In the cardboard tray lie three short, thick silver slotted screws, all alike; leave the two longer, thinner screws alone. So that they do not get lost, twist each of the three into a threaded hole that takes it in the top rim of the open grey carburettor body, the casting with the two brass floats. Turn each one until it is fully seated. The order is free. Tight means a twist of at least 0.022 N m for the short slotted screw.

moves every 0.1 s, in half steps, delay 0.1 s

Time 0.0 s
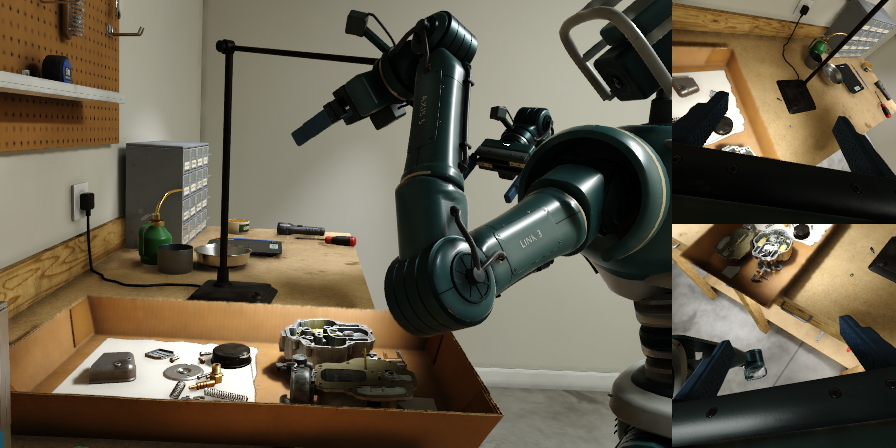C509 R569526537443565450429492570110e640546595 L494500465436548560555474580110e525537390

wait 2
L498502500500500498500
L496504502502500496500
L492508506502498492500e496504504
L488512505502498490500e494504510
L486514507503498488500e494504510
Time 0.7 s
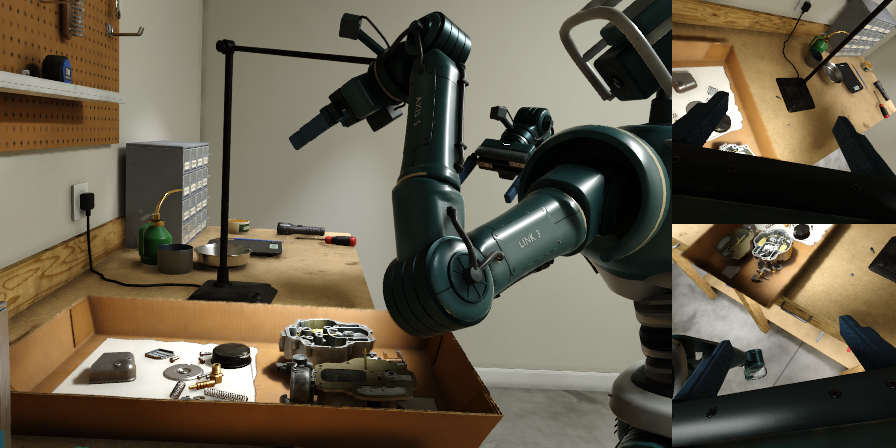C509 R569526537443565450429492570110e640546595 L492502466438550560552470580110e524537391

L486518509503498484500e492504510
L483522511505496482500e491504514
L481526515505496480500e491508514
L479528519503496478500e487504517
L477532521503496476500e487504519
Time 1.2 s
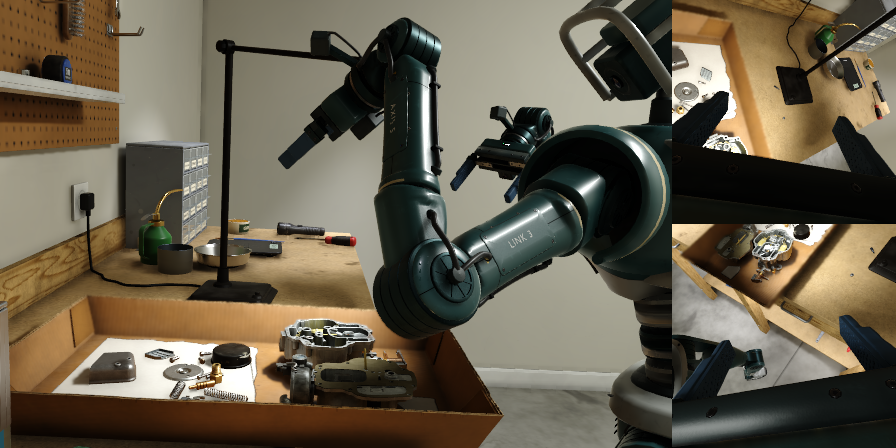C509 R569526537443565450429492570110e640546595 L487508469446559560543458580110e522539395

L477536523503494474500e487504519
L479538525501494472500e485504521
L479540529499492472500e483502523
L479544531497492472500e481502529
L480548533495492472500e481502529
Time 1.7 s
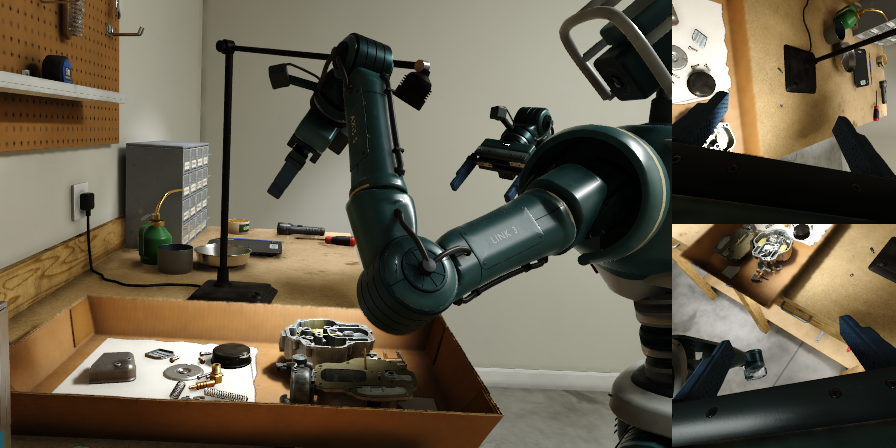C509 R569526537443565450429492570110e640546595 L481519477459571557525449582110e517539401

L482548535493492474500e481498529
L484548535493490474500
L486550535491488474500
L486552533487488475500e480488533
L487550531485488477500e483482525
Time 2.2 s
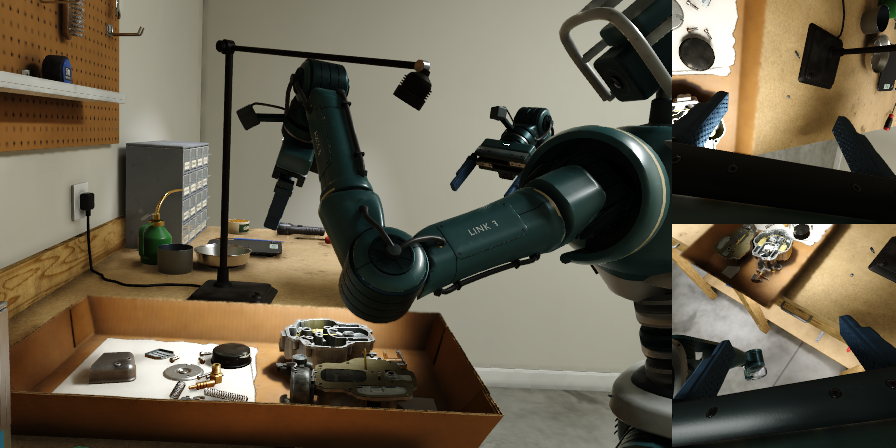C509 R569526537443566450429492570110e639546595 L476533487474584547504452588110e512538410

L487548527483486479500e483482527
L489548524483484483500e482484533
L489546520481484485500e485482529
L487542513479484487500e485476527
L486538507478482491500e487474523
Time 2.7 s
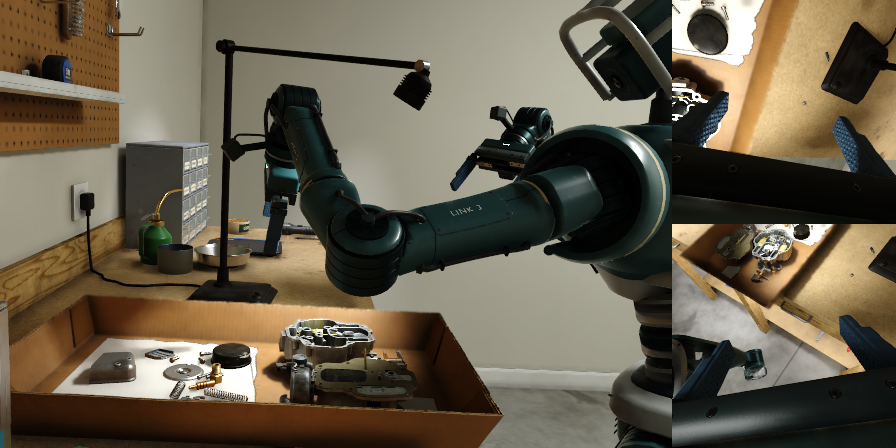C509 R569526537443565450429492570110e640546595 L472546493484595528483470594110e507532419

L484534503478480493500e487474527
L482530499478480495500e489474524
L480526493478480497500e491476522
L480522489480480501500e491474522
L479518485480480503500e493472516
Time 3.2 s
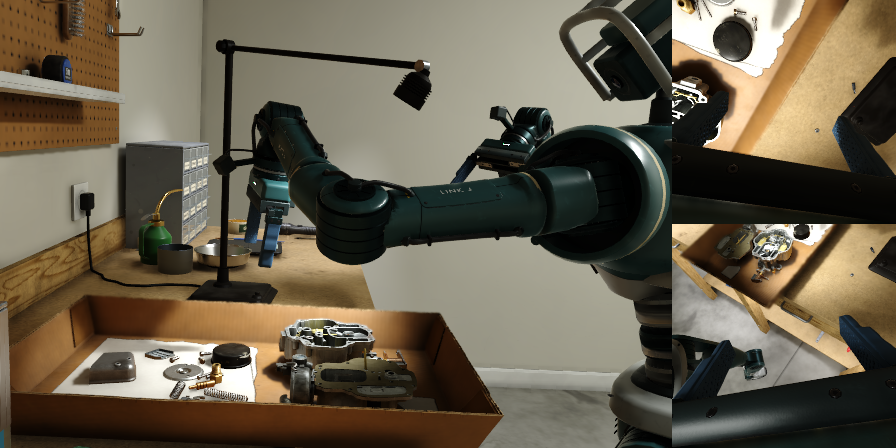C509 R569526537443565450429492570110e640546595 L467554492485599504464490593110e504525425

L479512481480480503500e493472518
L479508481482482503500e495478516
L479506479484484505500e498480510
L479502479486484505500e498476508
L483500479488486505500e498480506
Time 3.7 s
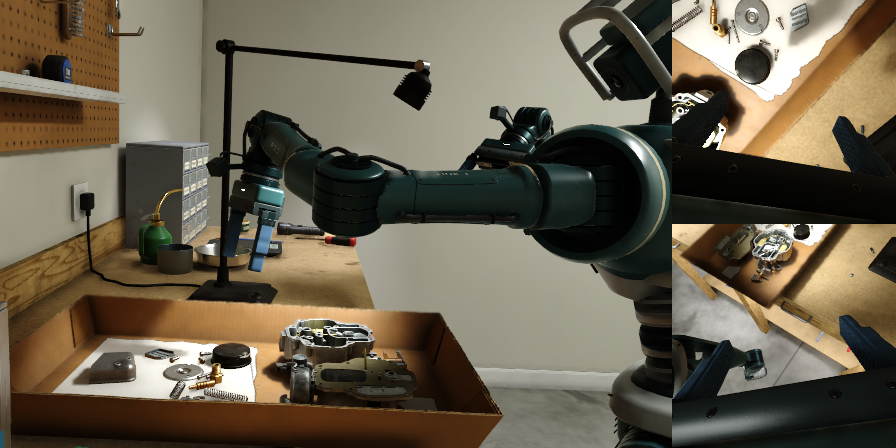C509 R569526537443565450429492570110e640546595 L461556486482597485448504586110e503519429

L485498481490488506500e498486506
Re500500500 L487498485492490504500e500486506
L489498487494492504500e500486504
L492498492494494504500e500492504
L496498494496496502500e500498502
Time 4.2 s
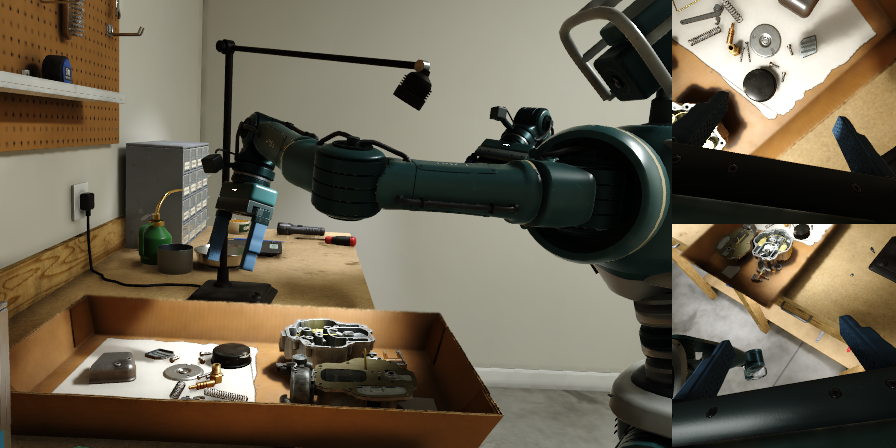C509 R569526537443565450429492570110e639546595 L458556483480595475440508580110e503515430

Le500500500
hold
hold
L496520496500500500460
L492538492500500500460
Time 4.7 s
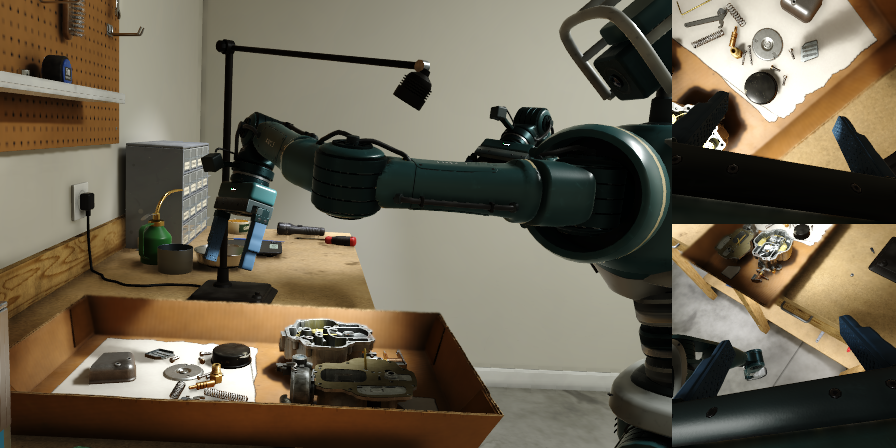C509 R569526537443565450429492570110e640546595 L458557482480595475440509579109e503516430

L488544489500500500460
L490542490500502500460
L493542488500502500460
L491542488500500500460
L491544488500500500460
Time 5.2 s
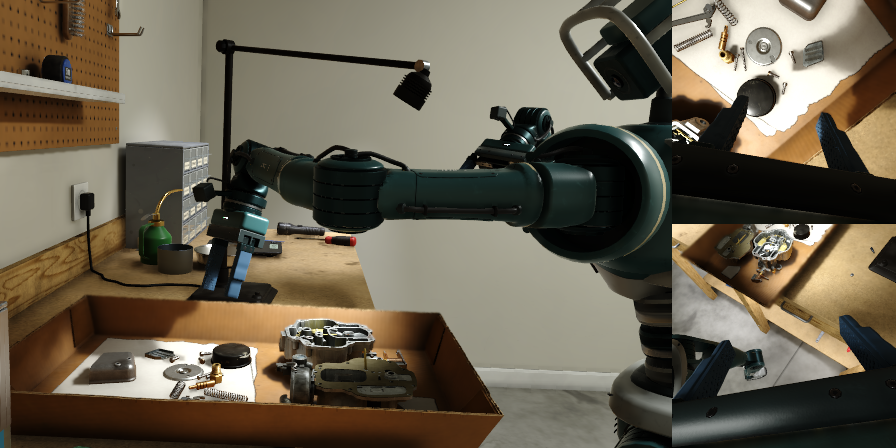C509 R569526537443565450429492570110e640546595 L455569479480595475440509580064e503520428

L490544490500500500460
L490542490500500500460
L492538492500502500468
L494522494
L498508498
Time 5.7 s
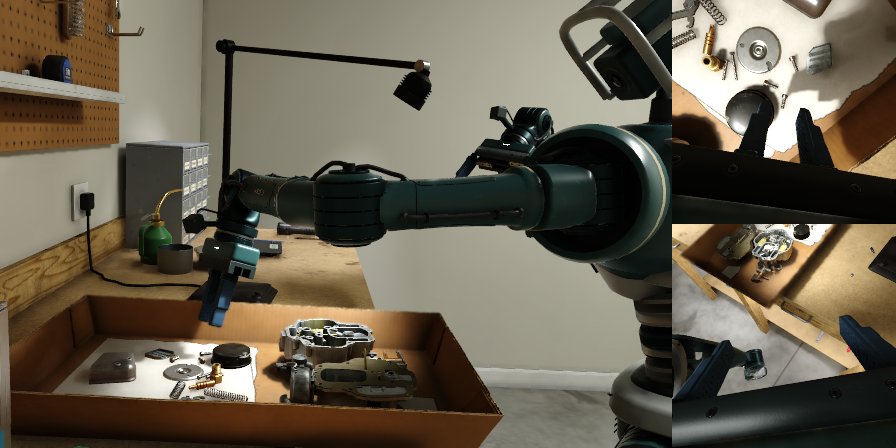C509 R569526537443565450429492570110e640546595 L453579476480595475441509580019e503524427

hold
hold
L490516492500498500500
L483534483500496500500
L483536485e500504502
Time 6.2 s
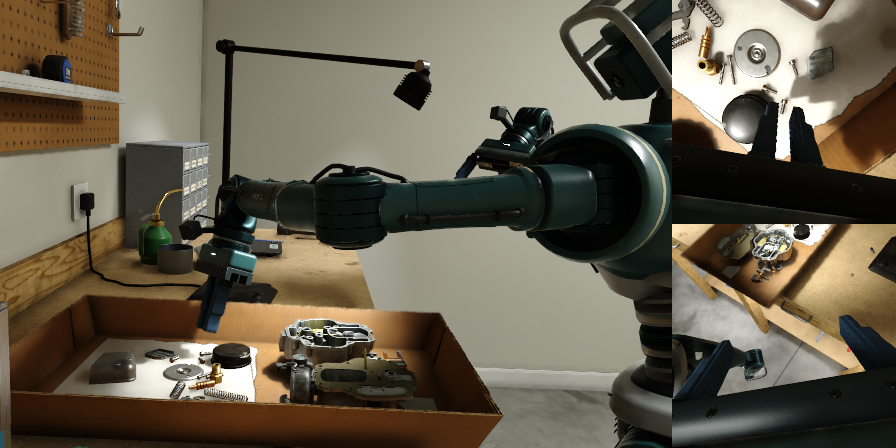C509 R569526537443565450429492570110e640546595 L451583474481595474440509579014e504525427

L488530489
L494522494
L498518498
L500514500
L500510500
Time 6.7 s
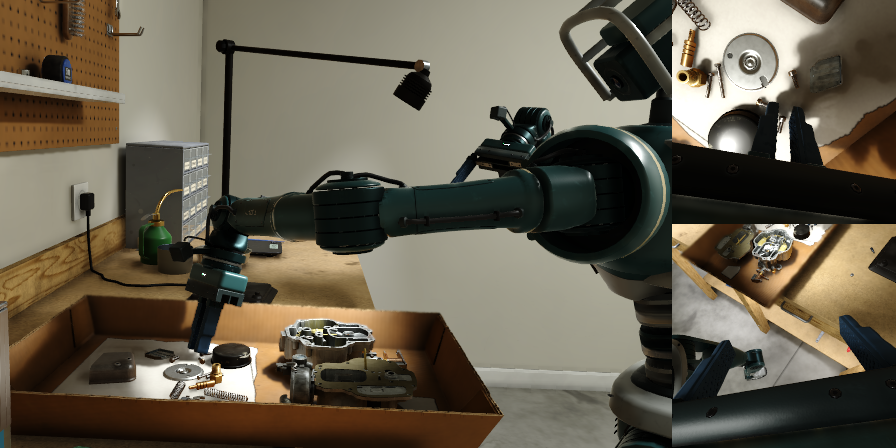C509 R569526537443565450429492570110e639546595 L449589473481595474439509579014e504526427

L500506500
hold
hold
L500502500
L500504500
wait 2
L500502500
L500500500500500500496
hold
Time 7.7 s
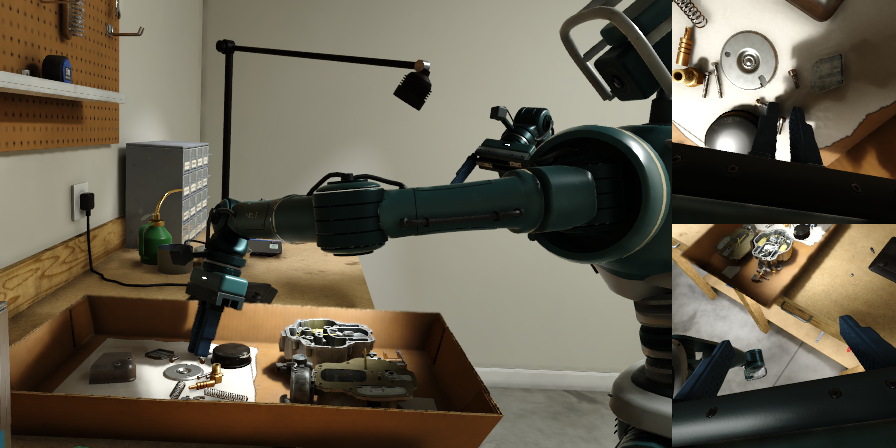C509 R569526537443565450429492570110e640546595 L449590473480595474439509579013e504526427

L500500500500500500497
hold
L500500500500500500497
hold
hold
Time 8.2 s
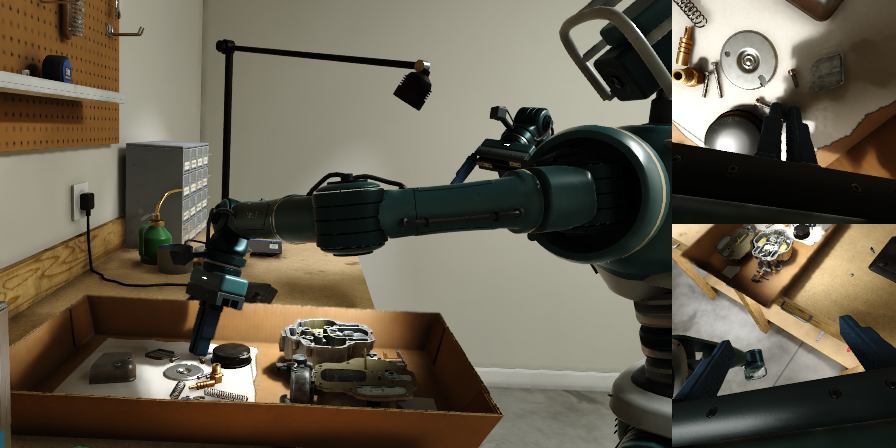C509 R569526537443565450429492570110e639546595 L449590473480595475439509579006e504526427

hold
R473510481488508499460 L510456506510506498500
R444522461476514497460 L521414513520518495500
R436526455470520493460 L533400516516542493500
R436526457467526488460 L543406518508564490500
R436526457463526486460 L553410524508574492500
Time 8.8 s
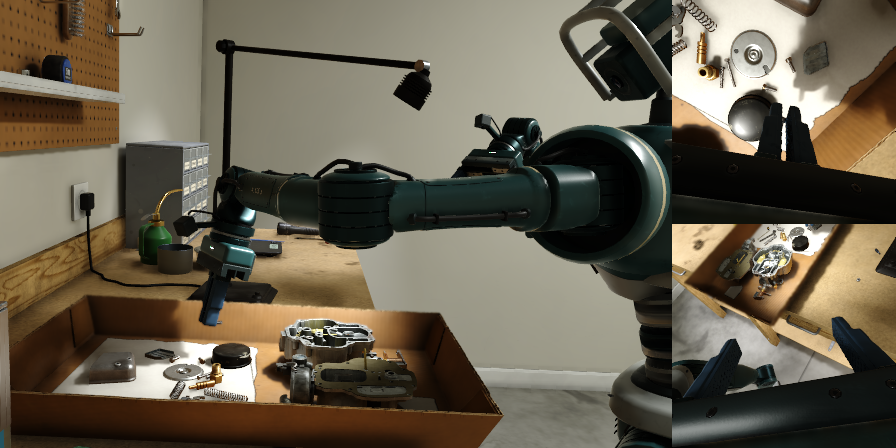C509 R558531529439559446438508578087e632553589 L455572476480597489460502591006e506520417

R434524457461524484460 L559420527512576497500
R434524455461524484460 L567446529516578501500
R436526455461524484460 L577468534520578503500
R436526457461522484460 L580480536522578509500
R436524457459520484466 L581482534523576513500
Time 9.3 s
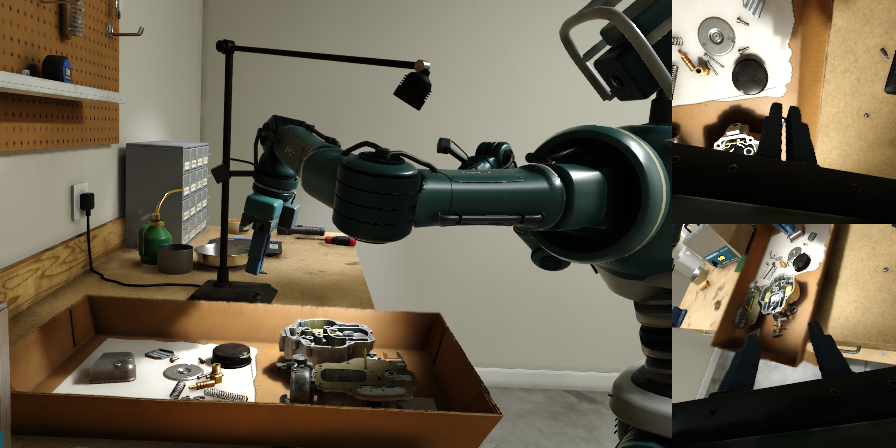C509 R539538517435547441461546580042e622563577 L473556484481596518532489594006e512518404

R436524457459520484500 L581482534525564515500
R436524457461518484500 L575482532525550513500
R436524457461516482500 L545488520518528507500
R436524459459516482500e475530429 L516496507
R436526459459516482500
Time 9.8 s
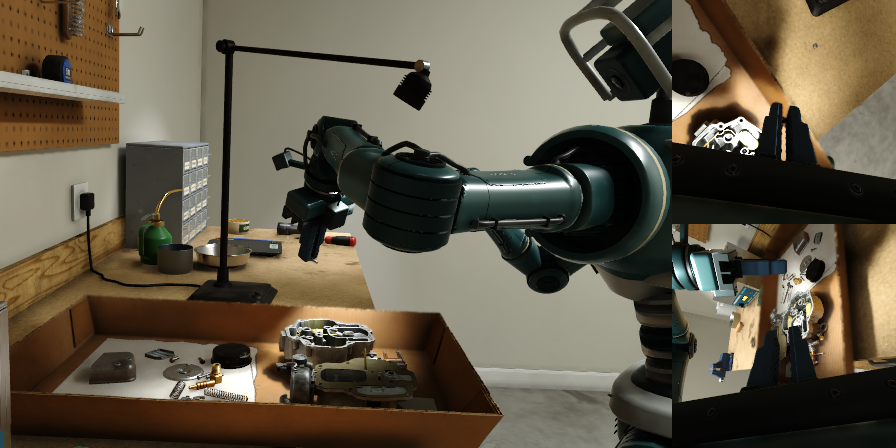C509 R522544505431534436483578560012e615572560 L490552491484588544572480567006e518517395

R436524457459514482500
R436524457463510486500
R440524461470506491500
R465514478484504495500
R488504493
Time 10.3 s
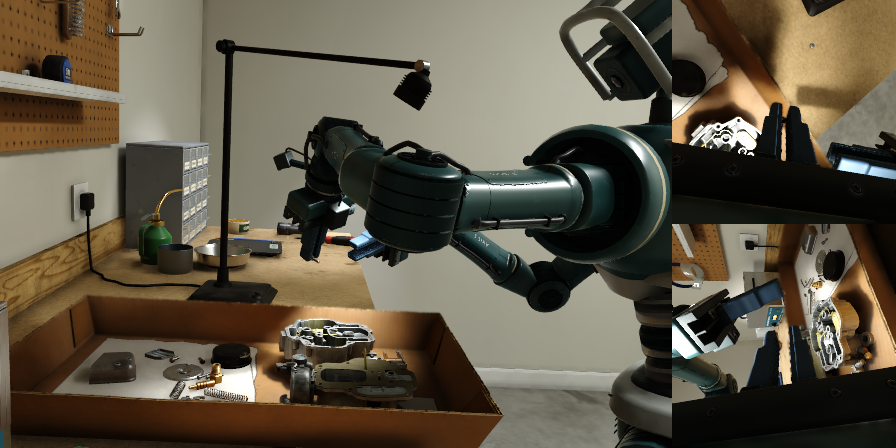C509 R505551494429522433499595531012e609574545 L490552491484588544571479567006e518517395

L500500502
hold
hold
hold
R502500502
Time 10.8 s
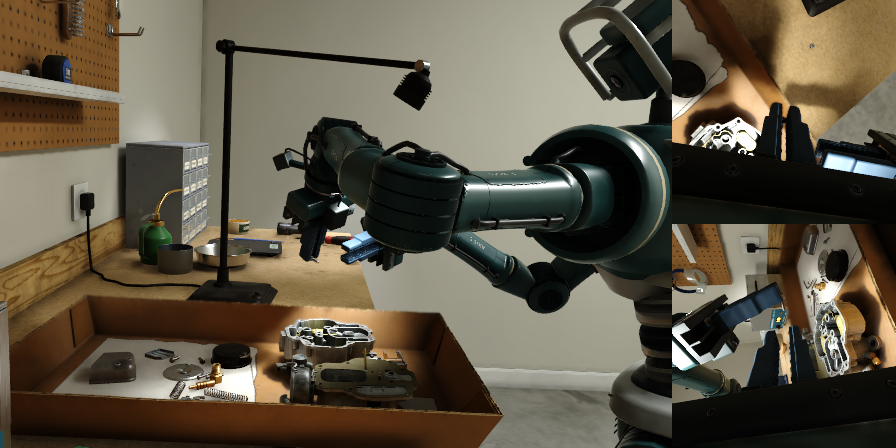C509 R504551494428521433500595531012e609574545 L490552491484588544571479567006e517517395

hold
R500500502498500500500
hold
hold
hold
R479506485
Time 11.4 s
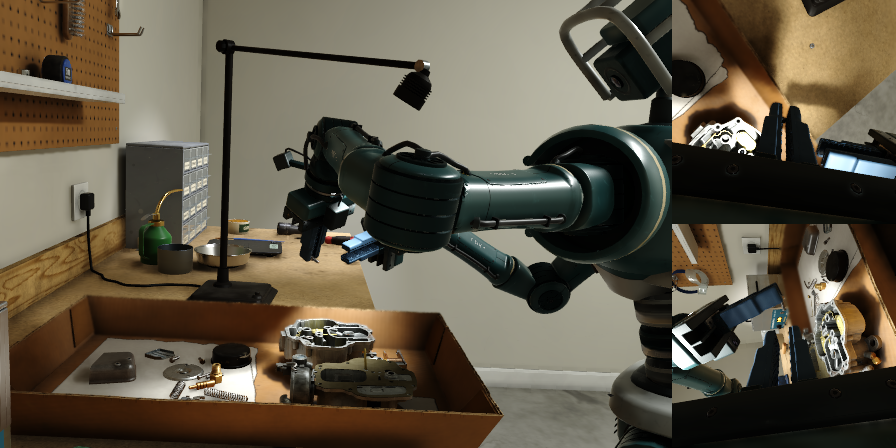C509 R504551494428521433500595530012e609574545 L490552491484588544571479567006e517517395

R457512472e470472501
R457512470e467466512
R467510476e473470511
R477508481e480478503
R485504485e486484499
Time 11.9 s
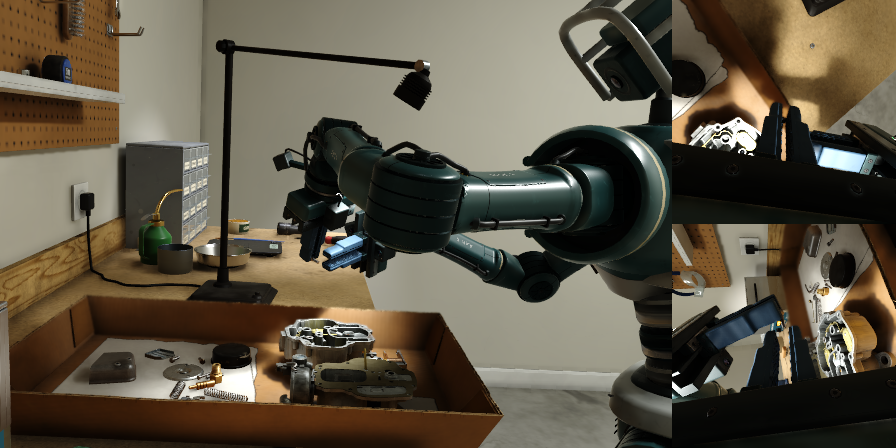C509 R495554488428521433500595530012e602567546 L490552491484588544571479567006e517517395

R492502492e492492500
hold
hold
R500500500502500500496
hold
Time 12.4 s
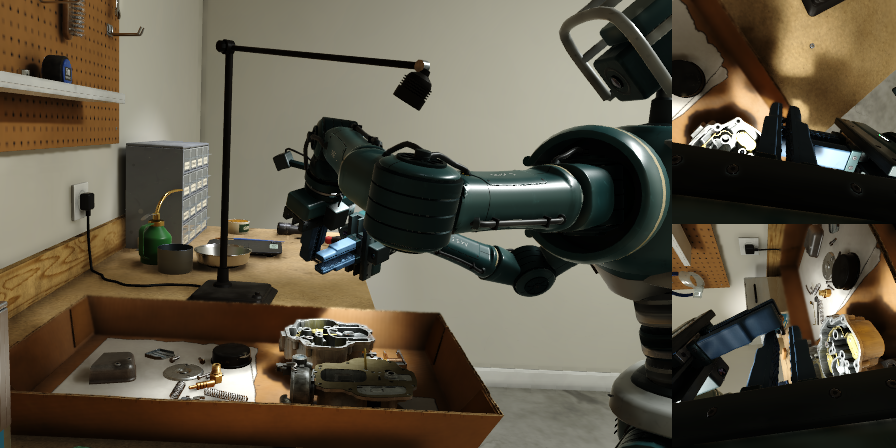C509 R494554486428521433500595530012e601566546 L490552491484588544571479567006e517517395

R500500500500500500497
hold
R500500500500500500497
hold
hold
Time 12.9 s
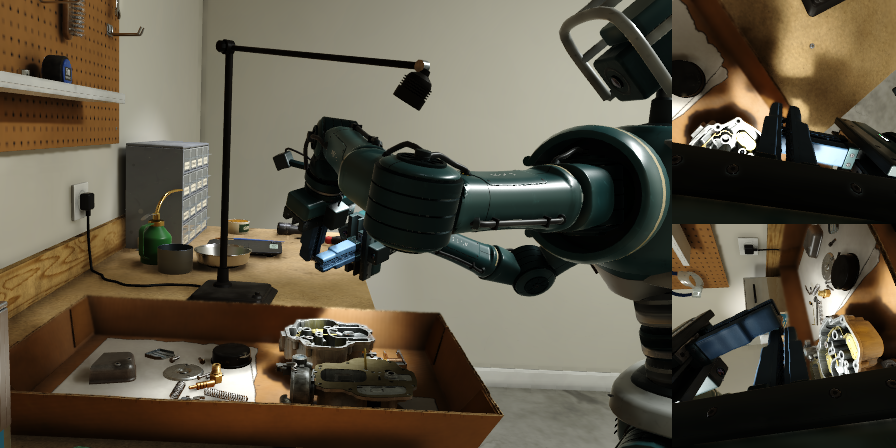C509 R494554486428521433500595531003e601566546 L490552491484588544571479567006e517517395

R500500500500500500504
hold
hold
hold
hold
L500500500500500500508
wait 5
L502482490
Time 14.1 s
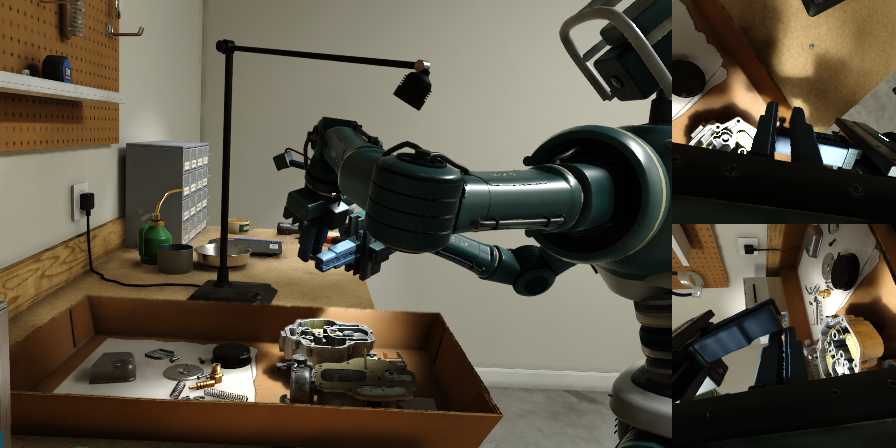C509 R494554486428521433500595531003e601566546 L490552491484588544571479567014e517517395

R500500500504498504500 L507464480
R500500500529492527500 L511460476
R500500500554484551500 L513470477
R500500500563480561500 L515488481
R500500500565480561500 L517504485
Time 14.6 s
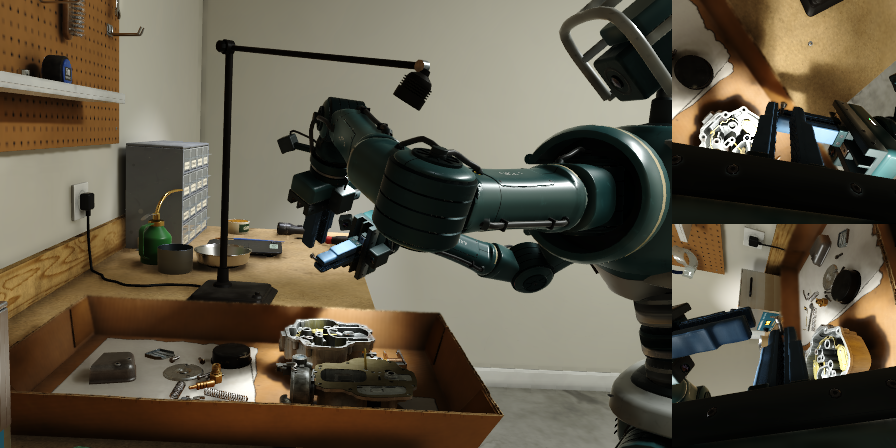C509 R493554486429521433473580554003e600563550 L493544485484588544571479567014e521516391

R500502500565480561500 L515510487
R500500500565480563500 L512510491
R500500502567480563500 L508508492
R500500500567480563500
R500500498565480563500 L502502498
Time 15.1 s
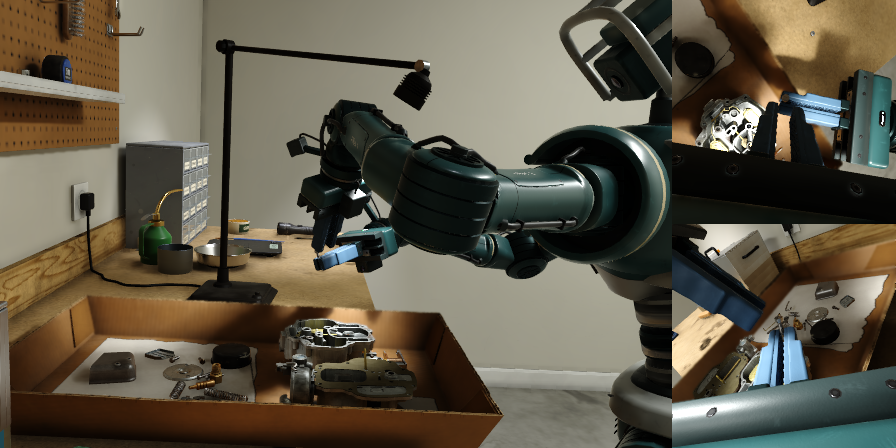C509 R493554486429521433433506574003e599558556 L496547483484588544571479567014e524515388

R500502500561482559500
R502502502538490536500
hold
hold
hold
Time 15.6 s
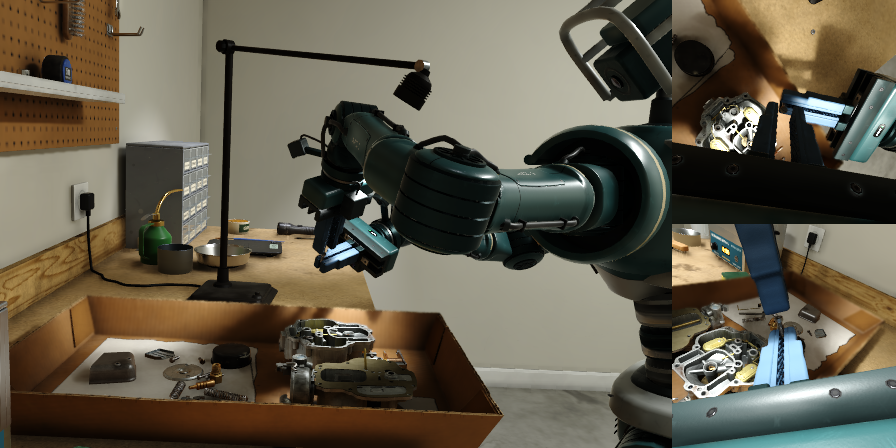C509 R494554486428521434432458560003e598556558 L496547482484588544571479567014e524515388

hold
hold
R498500498
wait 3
L498506502
L498512504
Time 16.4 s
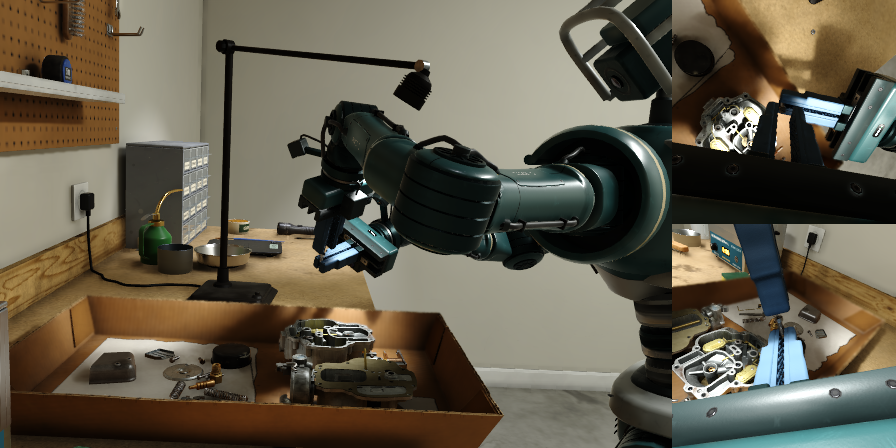C509 R493554486428521434432458560003e598556557 L496547483484588544571479567014e524515388

R500500500 L498516504
L498514504
L498508502
hold
L500500500
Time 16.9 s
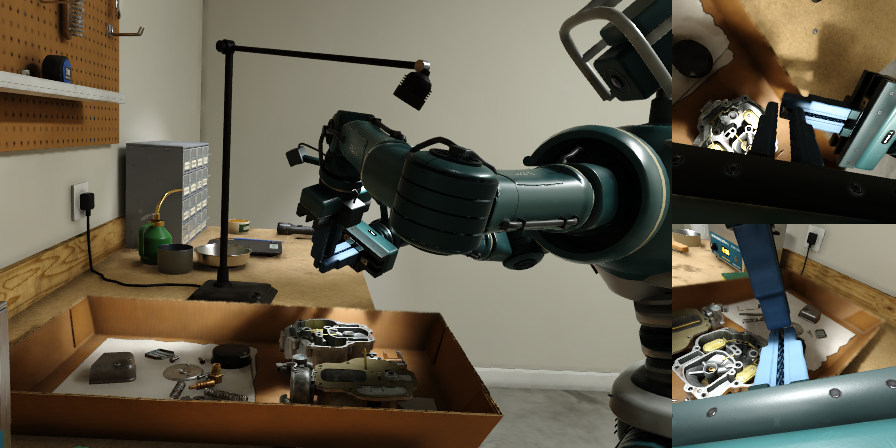C509 R493554486428521434432458560003e598556557 L496550483484588544571479567014e524516388

L500500500500500500496
hold
L500500500500500500497
hold
L500500500500500500497
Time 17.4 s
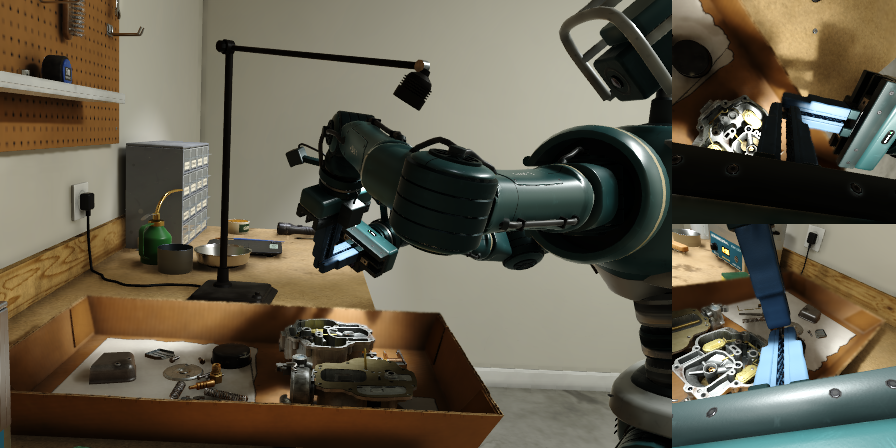C509 R493554486428521434432458560003e598556557 L496550483484588544571479567007e524516388

hold
hold
hold
R500498500500498500510
R500500500500498500509
hold
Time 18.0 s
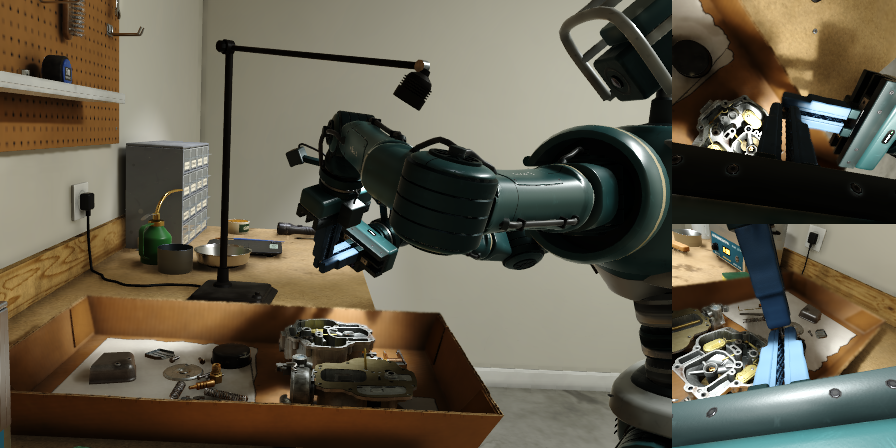C509 R493554486429521433432458560012e598555557 L496550483484588544571479567006e524516388

hold
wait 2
R525492521 L504492492498500500500
R550486544 L511488482494500498500
R558484555 L515496483490500498500
R556484553 L515508485490498496500
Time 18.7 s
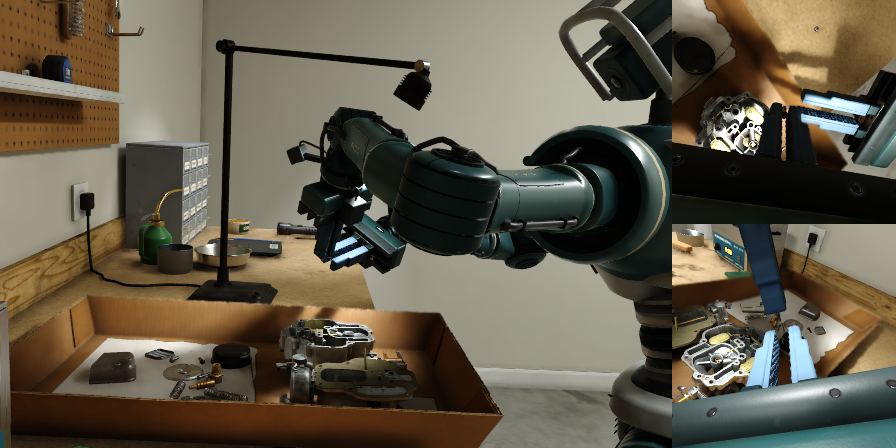C509 R500552493429521433432458560012e605557567 L497549481485590542571481567006e524515387

R556484551500500500500 L515514485490490492500
R552486548 L515514483491476486500
R533490530 L515512485495446476500
R510496508 L515514487499418468500
L515514485500404466500
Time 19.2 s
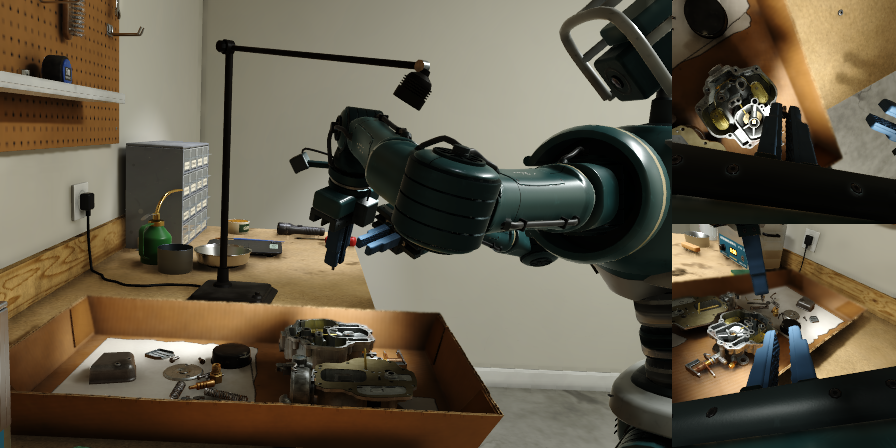C509 R512549504428521433432458560012e614557576 L501552477489594531544476587006e524515388

L515514485500402466500
R500500500 L515512485499402470500
L515514483497400472500
L515514485495400474500
L515512485495400476500
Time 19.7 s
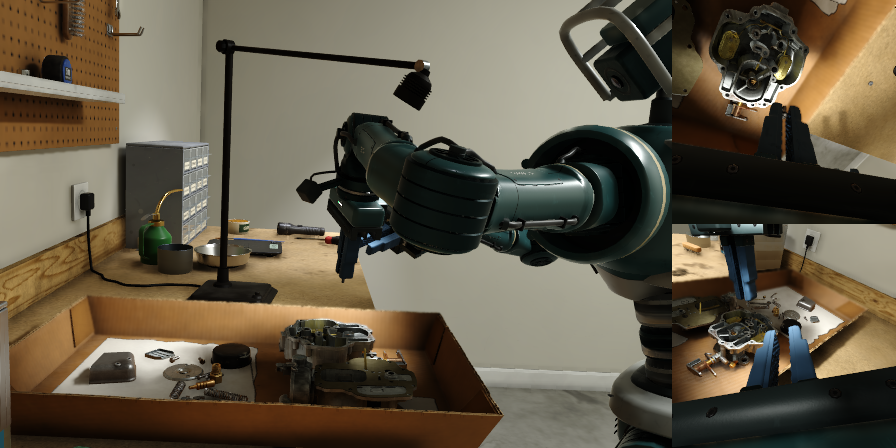C509 R512549504428521433432458560012e614557576 L505556472492597521450478583006e523516388

L517512485495400478500
L517514485495398480500
L515514485493398482500
L515512485493398484500
L515512485493398488500
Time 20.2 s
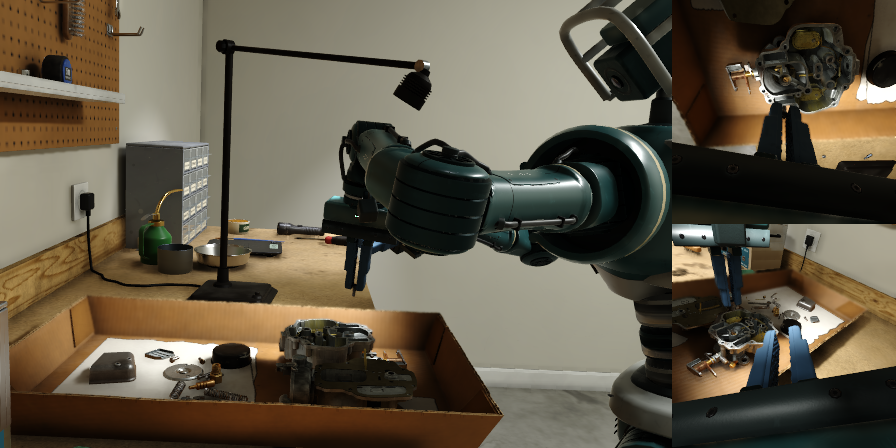C509 R512549504428521433432458560012e614557576 L510560468497599509400496505006e522516389

L515512485492398490500
L515514487492398492500
L513516487492398494500
L511518488494396496500
L508518490498396498500
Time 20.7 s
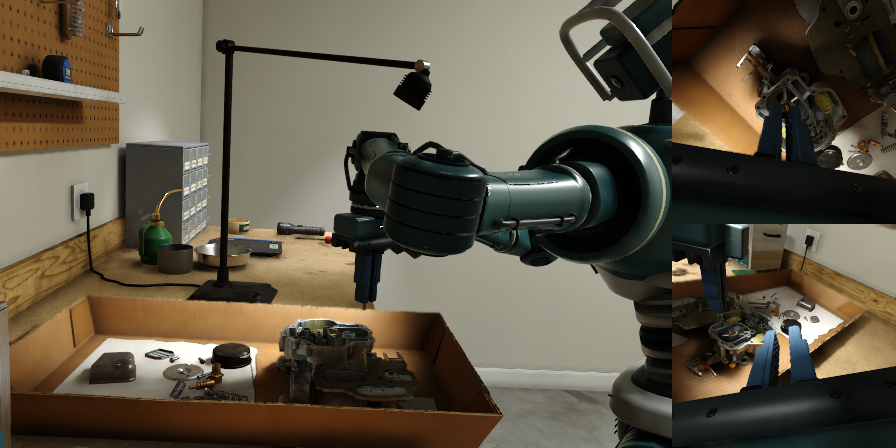C509 R512549504428521433432458560012e614557576 L514564464500600501440500420006e522517389

L506516494500398500500
L506514496500398500500
L504514496500398500500
L504514494500400500500
L504512496500414500500
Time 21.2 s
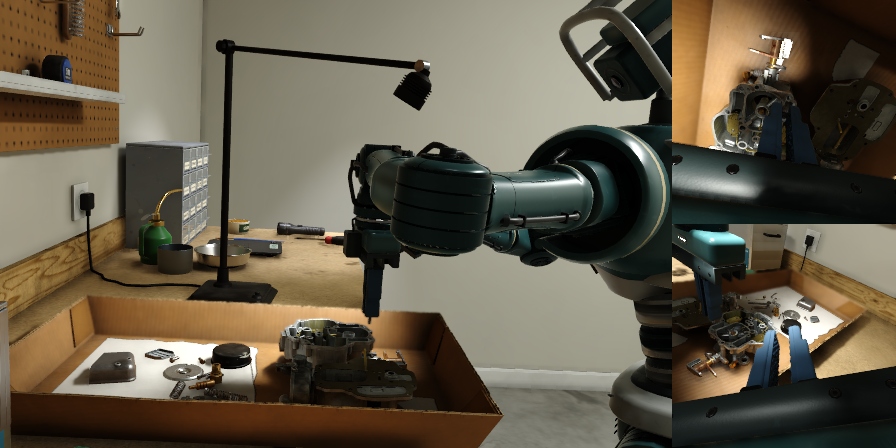C509 R512549504428521433432458560012e614557576 L515568462500600500533500406006e524516388

L504510498500434500500
L502504498500464500500
L500500498500488500500
hold
hold
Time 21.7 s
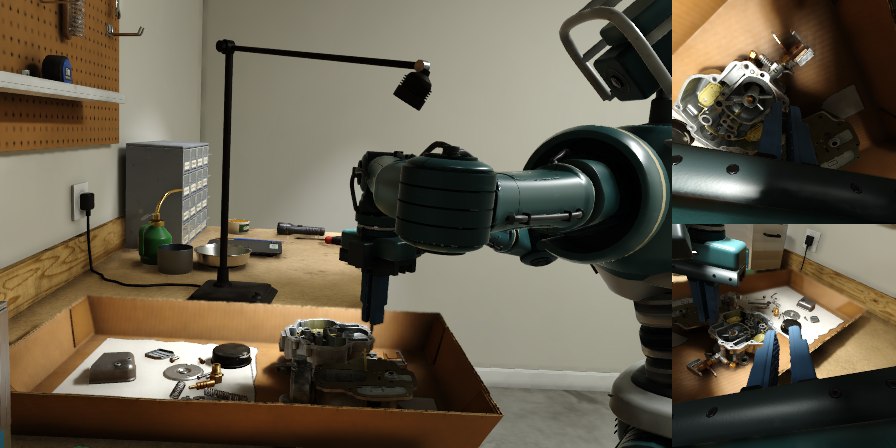C509 R512549504428521433432458560012e614557576 L516569462500600500568500427006e524516387

L500506502
L502512502
L502510502
L500506500
hold
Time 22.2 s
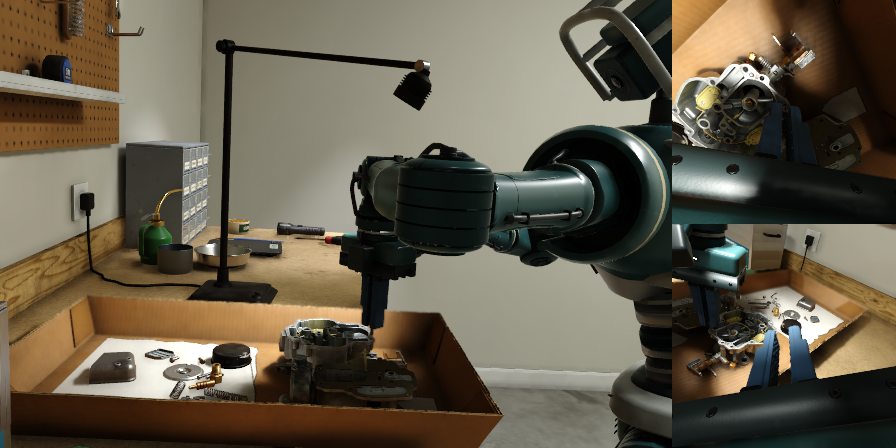C509 R512549504428521433432458560012e614557576 L516571462500600500568500426006e524516388

L500502498
hold
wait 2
L498502498
hold
hold
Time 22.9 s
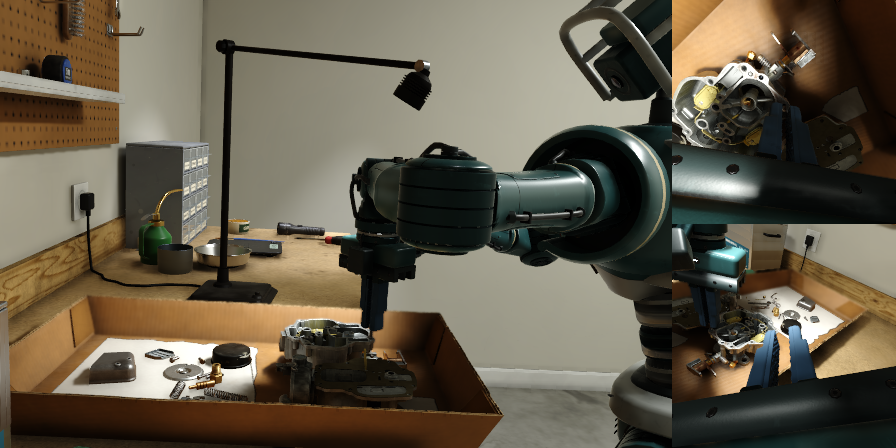C509 R512549504428521433432458560012e614557576 L516572462500600500568500426006e524516387

hold
L500502500
hold
hold
L500500500
hold
